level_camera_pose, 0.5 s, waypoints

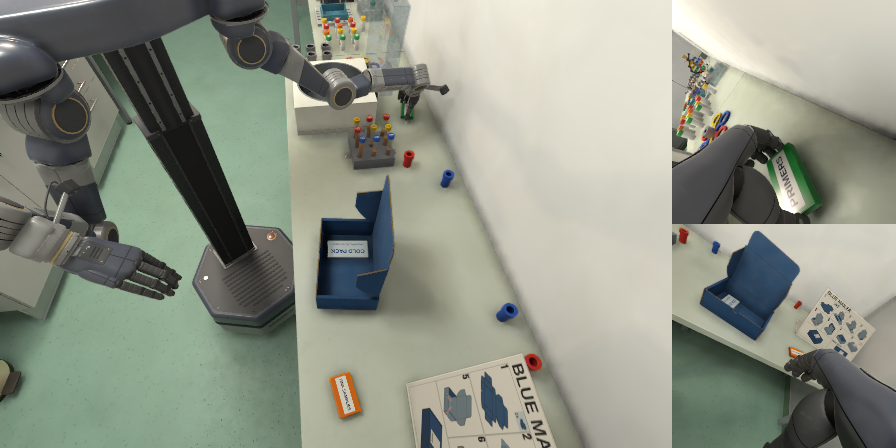R -376 584 276, 8 100 -1, 99 -9 -10, 96, tips 15 -12 123, 21 106 124, 4 106 125, -12 107 122, -28 104 102. L 284 812 1117, -11 99 3, -20 1 -98, 80, tips 16 -2 124, 21 -97 125, 4 -96 125, -13 -96 122, -28 -93 108. Base. Camera 838, 0 82 57, 100 0 0
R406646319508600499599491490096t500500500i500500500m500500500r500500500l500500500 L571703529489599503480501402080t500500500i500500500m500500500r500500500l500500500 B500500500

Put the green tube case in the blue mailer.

R406646319509600499599491490096 L572693512488599503479501402065t500474499i500515502m500508500r500504501
